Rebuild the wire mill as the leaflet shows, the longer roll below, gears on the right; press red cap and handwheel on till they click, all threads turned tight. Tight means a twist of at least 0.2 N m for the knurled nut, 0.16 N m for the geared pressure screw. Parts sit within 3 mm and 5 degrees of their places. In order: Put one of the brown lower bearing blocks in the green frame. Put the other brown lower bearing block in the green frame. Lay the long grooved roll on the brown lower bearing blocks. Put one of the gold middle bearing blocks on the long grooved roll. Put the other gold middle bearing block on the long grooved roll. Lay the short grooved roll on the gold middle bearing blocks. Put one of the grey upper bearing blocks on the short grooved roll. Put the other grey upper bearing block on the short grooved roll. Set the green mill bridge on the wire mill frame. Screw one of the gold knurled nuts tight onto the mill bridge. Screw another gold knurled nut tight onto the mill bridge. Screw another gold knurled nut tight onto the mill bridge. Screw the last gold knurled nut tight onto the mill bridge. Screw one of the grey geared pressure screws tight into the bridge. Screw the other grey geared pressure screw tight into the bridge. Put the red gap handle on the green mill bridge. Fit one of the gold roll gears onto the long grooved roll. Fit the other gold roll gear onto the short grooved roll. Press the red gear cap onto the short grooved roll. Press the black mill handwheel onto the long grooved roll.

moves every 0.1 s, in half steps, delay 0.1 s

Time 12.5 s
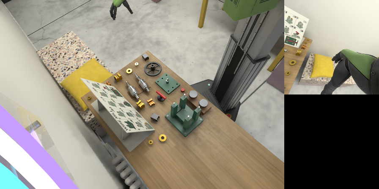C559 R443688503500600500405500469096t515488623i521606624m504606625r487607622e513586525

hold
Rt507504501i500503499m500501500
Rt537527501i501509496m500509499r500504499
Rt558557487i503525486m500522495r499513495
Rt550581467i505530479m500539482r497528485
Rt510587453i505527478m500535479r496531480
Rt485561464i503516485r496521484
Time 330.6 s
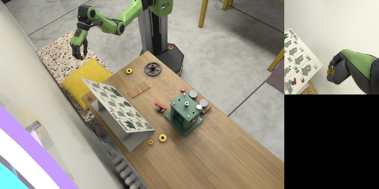C559 R394681417486595470458467415018t515531624i524565625m506564625r490543556e430701492

hold
R501498502
B500500498
B500500489
B500500472
R498498504 B500500455
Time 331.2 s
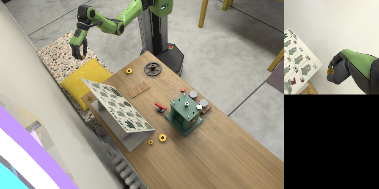C559 R393682418486595471457467416018t515531624i524565625m506564625r490543556e429701493

R494498506 B500500443
R495498503 B500500439
R498498501 B500500444
B500500456
B500500474
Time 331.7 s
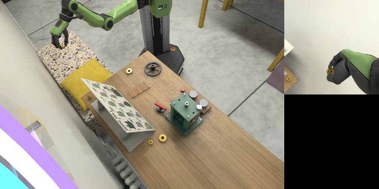C559 R358682443481595474441468426018t515531624i524565625m506564625r490543556e409701509

R505500497 B503500491
R509500495 B514500501
B530500502
B544500501
B551500501
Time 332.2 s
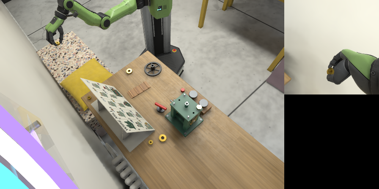C559 R353681445480594474438467429018t515531624i524565625m506564625r490543556e406701507

B553500501
R499498503 B549500500
Ri498493498m501495498 B539500500
B524500500
B509500502
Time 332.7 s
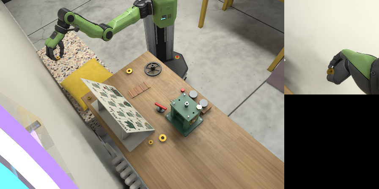C559 R359682417480595475438468428018t515531624i524565625m506564625r490543556e412701482

B500500508
B498500519
R503498498 B499500531
R507502492 B500500542
B500500551
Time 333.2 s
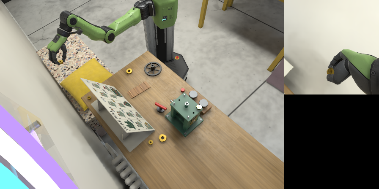C559 R367681409481595473442467426018t515531624i523565625m507564625r490543556e417701475

R503498501 B500500560
R503498501 B500500567
B500500572
B500500576
R503498501 B500500579
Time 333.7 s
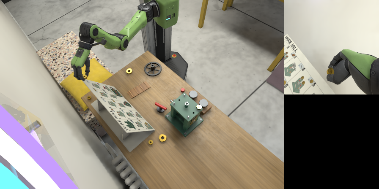C559 R407682381488595470460467414018t515531624i523565625m507564625r490543556e441701457

B500500580
B500500579
B500500577
B500500572
B500500567
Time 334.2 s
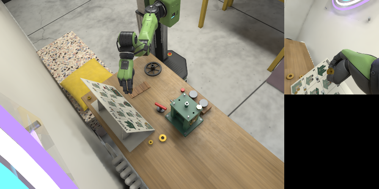C559 R467682361497595468487467406018t515531624i523565625m507564625r490543556e476702443

B500500560
R498498501 B500500551
B500500541
R496498500 B500500531
R496498500 B500500520
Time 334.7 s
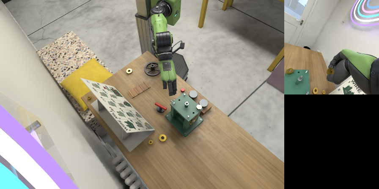C559 R511682357503595468507467406018t515531624i523565625m507564625r490543556e503702439

B500500509
R496498500
hold
hold
hold
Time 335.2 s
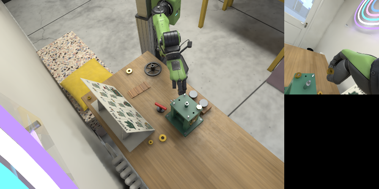C559 R518682357505595468510468406018t515531624i523565625m507564625r490543556e508701439

R497516499507502500500
R492536498514502501500
R486558496523504503500
R486574499527506503500
R487580501530506504500
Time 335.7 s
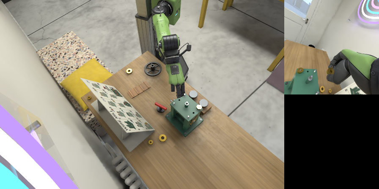C559 R516689357503597477509477403018t515531624i523565625m507564625r490543556e507702439

R488578503530506504500
R488560503523506503500i500493498m499495499
R490540503515504503500i500494498
R495520503
hold
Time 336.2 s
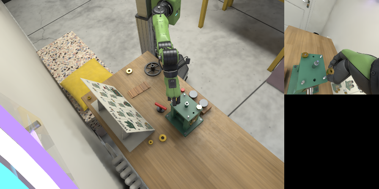C559 R513707358500600499504499400018t515531624i524565625m506564625r490543556e505704439

Rm500495498
hold
hold
hold
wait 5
R504498502
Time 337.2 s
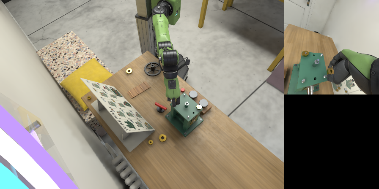C559 R513707358500600500504500400018t515531624i524565625m506564625r490543556e505704439

hold
R503500501
hold
hold
R498506501499506503500
R498512504499510503500
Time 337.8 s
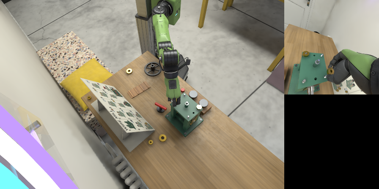C559 R513707358500600500504500400018t515531624i524565625m506564625r490543556e505704439

R498514504499512503500
R498514501499512503500
R498512501499508503500
R499510503499506503500
R499506503500506500500
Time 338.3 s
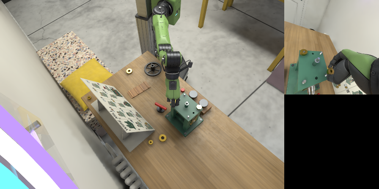C559 R512711359497600499495499400018t515531624i524565625m506564625r490543556e504709439

R501506502500506500500
R500504500
hold
hold
hold
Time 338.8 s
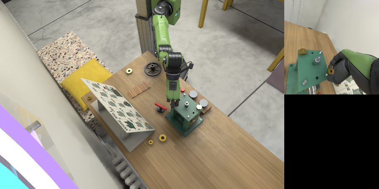C559 R512712359497600499491499400018t515531624i524565625m506564625r490543556e504711438

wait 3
R501500502
R501500502500502500500
R501502502
R501502502500502500500
R501504502500502500500
R498504501500504500500
R498506501500504500500
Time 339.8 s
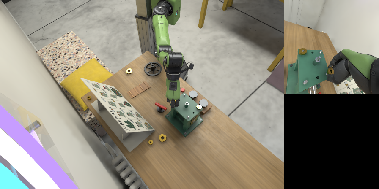C559 R513713359497600499489499401018t515531624i524565625m506564625r490543556e504712438

R500506500500504500500
R501508502500504500500
R501506502500506500500
R500506500
R500506500500504500500
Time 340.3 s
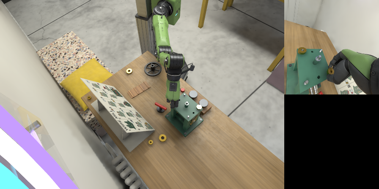C559 R512715359497600500485499401018t515531624i524565625m506564625r490543556e504713439

R500506500500504500500
hold
hold
R500500500
hold
R502498496501498497500t501505499i499497500m500497499
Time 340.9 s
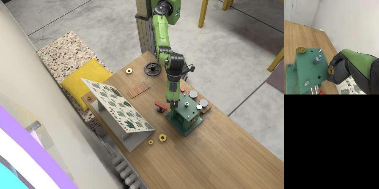C559 R512716359497600499483499402018t515531624i524565625m506564625r490543556e504714439

R505496488500498493500t500499500i500499500m500499500
R512496484499496491500t500499500i500502500m500502500
R519498484498494492500t501500499i501505500m500504500
R525500499499498498500t502501499i500506500m500505500
R532500528500504504500t502502499i500503500m500504500
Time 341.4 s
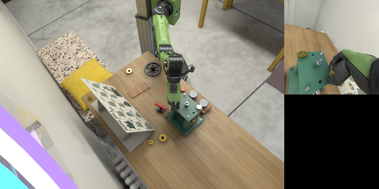C559 R515715356503600500486500401027t514524625i524567625m506566625r490543556e505711439

R519500537501508506500t500499500m500503500r500499502
R490500527501508506500t500498500i500501500r500499505
R469502514503508505500m500499500r500499505
R458500511503508505500m499495499r500499504
R453500511503508505500m498490498
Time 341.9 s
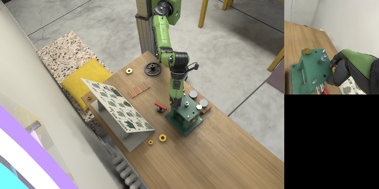C559 R516716362497600500480499402035t515524624i524570625m508579627r490542560e505716439

R456498512503508505500m498488497
R462498494503502501500i498492499m499491498
R474498459499490491500i498490499m500499500
R493500448497484488500m500502501r500500501
R518502467497488490500t500499500i500500501m500503501r500499502
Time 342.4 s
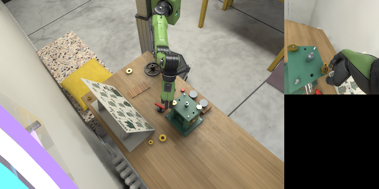C559 R506716357499600501481501402029t515524624i523568625m506567624r490541562e501713438

R534498487497492495500i500502500r500499503
R540496493497494495500m500501500
R544498493497494495500t505501501r500500502
R546500492497496495500t510505500
R544502509500502500500t512511500
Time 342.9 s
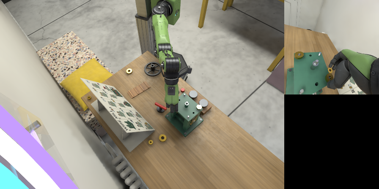C559 R516715354505600499489499401040t512515625i523570625m506570625r490540565e506708439

R529502541503510510500t508512499
R504500555503514512500t500503500
R480498537503512510500t497499500
R465500516503508505500
R454502508503508505500
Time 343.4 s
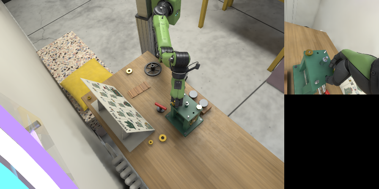C559 R518716362498600500481499402033t516525624i523570625m508576626r490540566e506715439

R450500510503510505500m498492498
R454500513503510505500m498489498
R462498494503502501500m499491498
R474498459499488491500i499491499m500499500
R491500449497484488500i500496500m501502501
